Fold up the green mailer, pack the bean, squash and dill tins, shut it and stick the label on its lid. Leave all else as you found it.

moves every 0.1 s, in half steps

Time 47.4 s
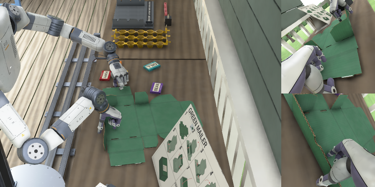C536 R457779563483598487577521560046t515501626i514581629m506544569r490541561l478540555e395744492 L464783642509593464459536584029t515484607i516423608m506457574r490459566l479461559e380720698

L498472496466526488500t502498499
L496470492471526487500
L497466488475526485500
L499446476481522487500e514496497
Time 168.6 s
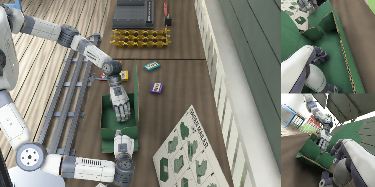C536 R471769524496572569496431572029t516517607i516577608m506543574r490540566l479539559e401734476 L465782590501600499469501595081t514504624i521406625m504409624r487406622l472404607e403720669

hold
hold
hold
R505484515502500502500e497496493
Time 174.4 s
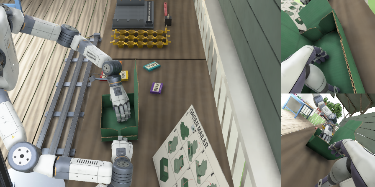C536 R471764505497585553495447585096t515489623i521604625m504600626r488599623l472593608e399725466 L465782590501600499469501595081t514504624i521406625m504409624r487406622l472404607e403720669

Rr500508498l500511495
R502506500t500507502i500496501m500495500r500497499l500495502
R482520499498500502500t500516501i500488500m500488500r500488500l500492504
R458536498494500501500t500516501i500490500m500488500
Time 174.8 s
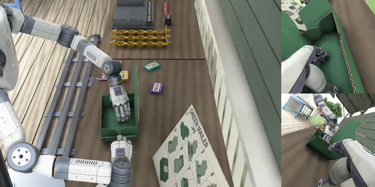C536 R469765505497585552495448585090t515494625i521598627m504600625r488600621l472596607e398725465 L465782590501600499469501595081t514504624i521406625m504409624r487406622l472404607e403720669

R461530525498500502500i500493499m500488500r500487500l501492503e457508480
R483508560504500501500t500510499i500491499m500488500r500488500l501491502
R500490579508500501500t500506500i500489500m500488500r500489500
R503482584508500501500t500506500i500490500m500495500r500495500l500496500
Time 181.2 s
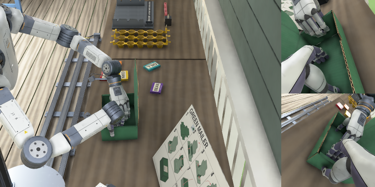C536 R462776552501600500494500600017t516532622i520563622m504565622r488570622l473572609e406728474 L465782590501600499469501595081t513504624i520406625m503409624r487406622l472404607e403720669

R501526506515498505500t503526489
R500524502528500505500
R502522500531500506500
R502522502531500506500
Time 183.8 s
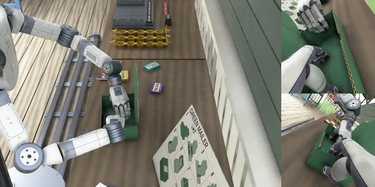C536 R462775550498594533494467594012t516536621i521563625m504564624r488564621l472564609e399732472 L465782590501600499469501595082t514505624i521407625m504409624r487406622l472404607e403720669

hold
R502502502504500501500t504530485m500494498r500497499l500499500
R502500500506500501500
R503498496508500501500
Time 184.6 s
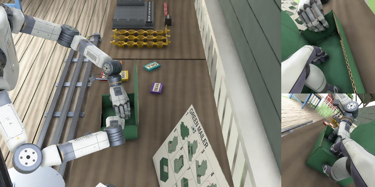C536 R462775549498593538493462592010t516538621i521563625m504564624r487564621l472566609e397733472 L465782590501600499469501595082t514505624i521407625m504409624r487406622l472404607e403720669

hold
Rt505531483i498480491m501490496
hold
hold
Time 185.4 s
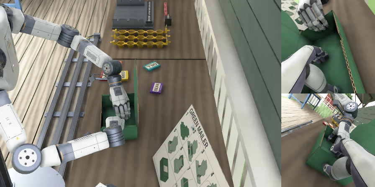C536 R462775549498592538494462592005t516540622i521559625m504560624r488562621l473565609e397733472 L465782590501600499469501595082t514505624i521407625m504409624r487406622l472404607e403720669

R504510503490500500500t503521490i499488495m500495498r500500501l500497500
R504518503486502499500t503519492i499490497m500496499l500498500
R503526505484502501500t503517493i499491497m500497499r500498499
R503532505484500501500t502515493r500497499l500498500
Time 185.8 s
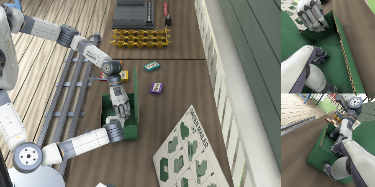C536 R462776549499596529494471595005t516541621i521560625m504561625r487562622l473565609e399731472 L465782590501600499469501595081t514504624i520407625m504409624r487406622l472404607e403720669

R503536505484500501500t502514495i500491497
R503538505485500503500t500509497m500495498r500498500
R501538506489500504500t500508498i500491497l500497499
R503532505493500503500t500508498
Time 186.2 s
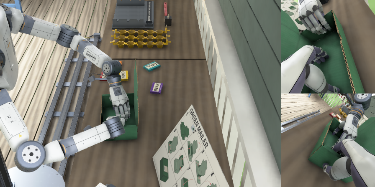C536 R462778549499598521493479598005t516541621i521560625m504561625r487562621l472564610e401731473 L465782590501600499469501595081t513504624i520406625m504409624r487406622l472404607e403720669

Ri500493498m501497499
Rm501497499r500498500
hold
R502518502t501509497
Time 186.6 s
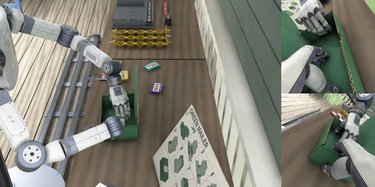C536 R462779549499598519493481598005t516540622i521559625m504560624r487560622l472562609e401731473 L465782590501600499469501595082t514504624i520406625m504409624r487406622l472404607e403720669

hold
R504514503499500506500t501513495i499492497m500496499r501497499
R505504505496498520500t502515494i499491496
R507496505494496533500t502516494
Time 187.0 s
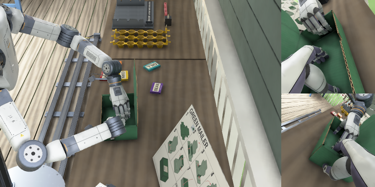C536 R462779549495598518494482598005t516539622i521559624m504559624r488560621l472562609e403730474 L465782590501600499469501595082t514504624i521406625m504409624r487406622l472404607e403720669

R511496508493494539500
R511496508491494539500i500491497
R511498506491494539500t503518492r500499500
R511502506493494537500t503519492i500491497m500496499
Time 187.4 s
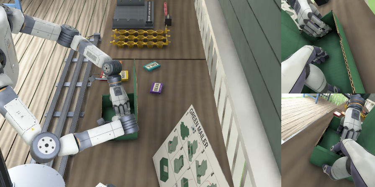C536 R462778550468594510494487599005t515539623i521558624m504558624r488558621l472562609e413729483 L465782590501600499469501595082t514505624i521407625m504409624r487406622l472404607e403720669

R509510506495496528500t503520492i499490497
R507518505497498516500
R503526505499500508500r500498499
R504534503
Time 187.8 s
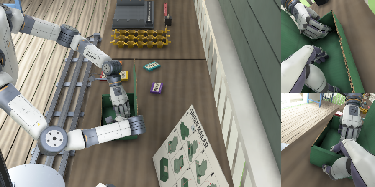C536 R463779550457590507494489599004t516539623i521558625m504558624r488558621l472562609e417728489 L465782590501600499469501595081t514504624i520406625m504409624r487406622l472404607e403720669

R504540503t501518492m500496498
R502544502
R502544502
hold
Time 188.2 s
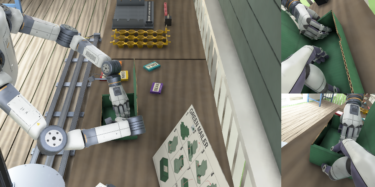C536 R463780550460591507493489599004t519539622i521557625m504557624r488557621l472561609e417729489 L465782590501600500469501595081t513504624i520406625m503408624r487406622l472404607e403720669

hold
R500538502498502512500t498517494
Rt499508497i500496498m500498499
R499534504t500499500i500501500m500501500r500501500
R499530506t500498500i500503500m500503500r500503500l500503500
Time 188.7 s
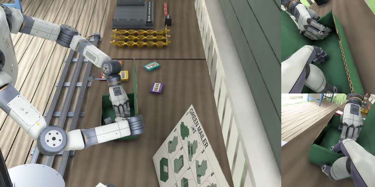C536 R463780550461592507493489599005t520537622i521557624m504557624r488557620l472561609e417729489 L465782590501600499469501595081t513504624i520406625m503408624r487406622l472404607e403720669

R499520506t500497500i500505500m500505500r500505500l500505500e507500507
R497502504497502508500t498489501i500513501m500513501r500515501l500511501
R497482504496502499500t496481501i500517501m500516501r500515501l500513501
R499466504494502489500t495478501m500514501r500513501l501512500
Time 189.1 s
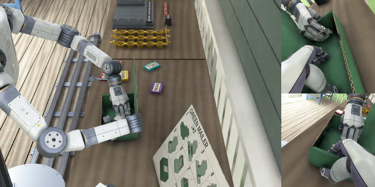C536 R462779551462592506494491599029t518526624i521569625m504569625r488570621l472572610e416728486 L465782590501600499469501595082t514504624i521406625m504409624r487406622l472404607e403720670

R500456502492502476500t497490501r500508500l501508500
R498456502492502468500t498498500
R498454502492500466500t500503500i500501500m500501500l500502500
R498452502493500470500m500501500
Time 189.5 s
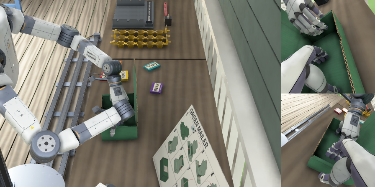C536 R462769551483599500494499600046t515515624i521577625m504577625r488577621l473580610e412725477 L465782590501600499469501595082t514504624i521406625m504409624r487406622l472404607e403720669

R500452502494500477500t500501500
R502472502498500487500
hold
hold
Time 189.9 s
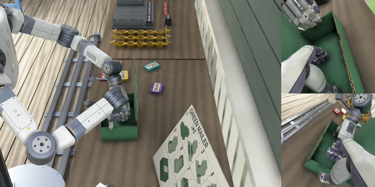C536 R461762552495600498494502600046t515516624i521577625m504577625r488577621l472580609e411722473 L465782590501600499469501595082t514504624i521406625m504409624r487406622l472404607e403720669

hold
R506504501
R506504501500500500500
R506496499 L497512508t501487501i500505501m500501501r500502500l500503501
R506482499 L497460508t501480501i500509501m500503501
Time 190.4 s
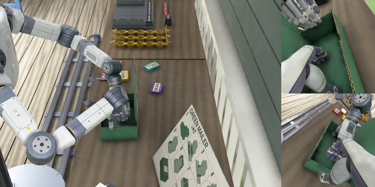C536 R462761552495600498494501600046t515516624i521577625m504577625r488577621l472580609e411722473 L465782590500600500469500595080t514502624i521406625m504407624r487406622l472405607e403720670

R505474495500504502500 L499410508502498502500t502474500i500514501m500507501
R498474489501510504500 L500380512500496500500t500504500i500498500m500500501r500501500e512442535
R495480483503516507500 L492396533502490500500l500497499
R498490479503518507500 L490428557502482500500
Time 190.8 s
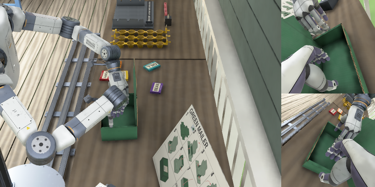C536 R462756550492600500500500600046t515516624i521577625m504577625r488577621l472580609e411720471 L464762594500600501466499594066t515492625i521411626m504410626r487408622l473410609e404710677

R501500486501512504500 L494470546500486502500t500506499
hold
hold
L500502498
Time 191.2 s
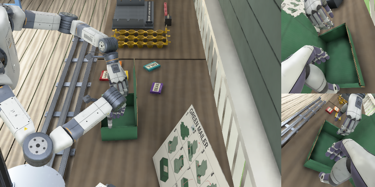C536 R462756548490600501506500600046t515516624i521577625m504577625r488577621l472580609e409719469 L463758600499600500460499592073t515498624i521409626m504409626r487408622l473407608e401708682

hold
L500502502
R498500500 L499498504
R496498497500502500500 L496492513498496498500
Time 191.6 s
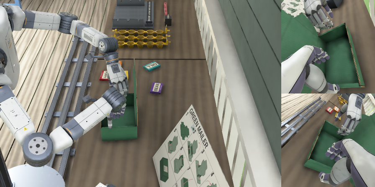C536 R462756548490600501506500600046t515516624i521577625m504577625r488577621l472580609e409719469 L463758600499600501460499592074t515498624i521409626m504409626r487408622l473407608e401708683

R496496491502508502500 L491486537498488498500
R495496481503518507500 L483490582500476498500
R497498473504524509500 L483494617500464500500
R497500471506528509500 L485496625500460500500
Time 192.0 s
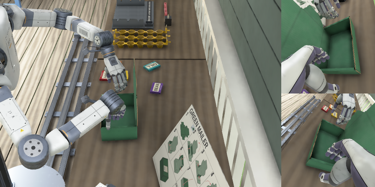C536 R461755544487599504517498599046t515516624i521577625m504577625r488577621l472580609e406718465 L461755615500600500445500584074t515498624i521409626m504409626r487408622l473407608e391706694

R498500469506528511500 L500496614500460500500
R498500467506528511500 L521498595500462500500e459482535
R500500467506528511500 L547500578500464502500e487486514
R500502467504528511500 L575502556500464502500e520494489
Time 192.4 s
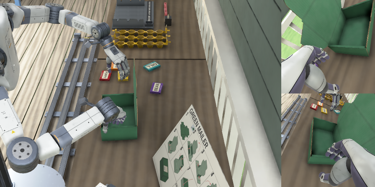C536 R460755538481597512537496593046t515516624i521577625m504577625r488577621l472580609e399715459 L464754636500600500424500565074t515498624i521409626m504409626r487408622l473407608e382703702

R498502467504526511500 L599504538500464500500
R498500467504526509500 L618506524502464498500
R498500467506528509500 L628506513502466500500
R498500469506528511500 L631506508502466500500
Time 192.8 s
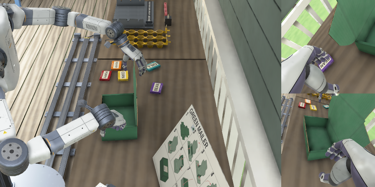C536 R460755532477595520555496583046t515516624i521577625m504577625r488577621l472580609e393712453 L487755643499600499410500544074t515498624i521409626m504409626r487408622l473407608e394704693

R498500467506528511500 L631510508500466498500
R498500467504528511500 L623516508500470498500
R498498469504528511500 L594530507502476498500
R498498469504528509500 L549546501
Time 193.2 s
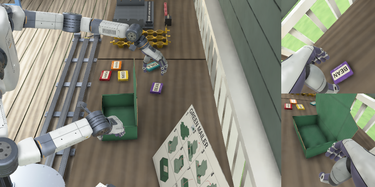C536 R459754525474592528571499570046t515516624i521577625m504577625r488577621l472580609e388706448 L512759645499600499403499523074t515498624i521409626m504409626r487408622l473407608e410703672

R497500473505522507500 L514550499
R496500487503512505500 L500532500
hold
R502500500
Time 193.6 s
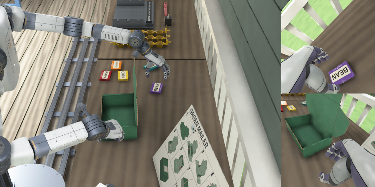C536 R459754522474591533578500562046t515516624i521577625m504577625r488577621l472580609e385702446 L513766645500600500402500522074t515498624i521409626m504409626r487408622l473407608e411706668

hold
hold
R498500500
R496498499 Le502494502
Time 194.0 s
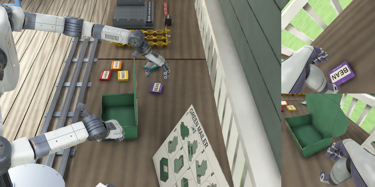C536 R459754522474591533578500562046t515516624i521577625m504577625r488577621l472580609e385702446 L513766645500600500402500522074t515498624i521409626m504409626r487408622l473407608e411706668

R494498499 L498498500
R494498499 L498498500500498500500
hold
R500500500 L500500500500500500500
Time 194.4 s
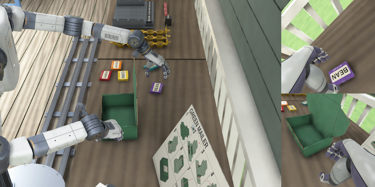C536 R458754522474591533578500562046t515516624i521577625m504577625r488577621l472580609e384701445 L513765645500600500402500521074t515498624i521409626m504409626r487408622l473407608e411705669

L500500500
L500502500
L500524498
L500550498
L502560498
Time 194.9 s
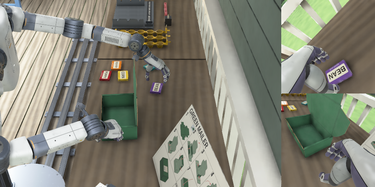C536 R458754522474591533578500562046t515516624i521577625m504577625r488577621l472580609e384701446 L513772645500600500402500521074t515498624i521409626m504409626r487408622l473407608e411707667

L502550498
L500542498
L498540500
L500530502
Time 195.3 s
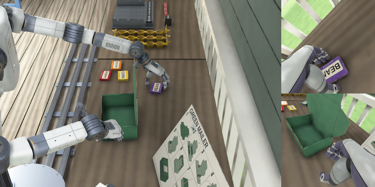C536 R458754522474591533578500562046t515516624i521577625m504577625r488577621l472580609e384701446 L513780644500600500402500521074t515498624i521409626m504409626r487408622l473407608e412711661

hold
hold
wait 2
L500500500t500496500i500502500m500503500r500503500l500503501
Lt500495500i500503500m500505500r500505500l500505501
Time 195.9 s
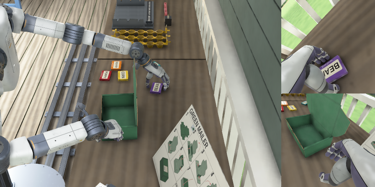C536 R458754522474591533578500562046t515516624i521577625m504577625r488577621l472580609e384701446 L513782644500600500402500521073t515497624i521409626m504409626r487408622l473408608e412712660

Lt500495500i500503500l500504501
Lt500495500i500504500m500505500r500505500l500506500
Lt500495500i500504500m500505500r500505500l500506500
Lt500495500m500505500r500505500
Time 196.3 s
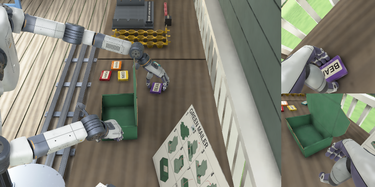C536 R458754522474591533578500562046t515516624i521577625m504577625r488577621l472580609e384701446 L513782644500600500402500521061t515491624i521414626m504416626r487415622l473416609e412712660

Lt500496500i500504500m500506500r500505500l500505500
Lt500496500i500504500m500506499r500505500l500505500
Lt500496500i500504500m500502499r500505500l500505500
Lt500501500i500504500m500500499r500505500l500505500
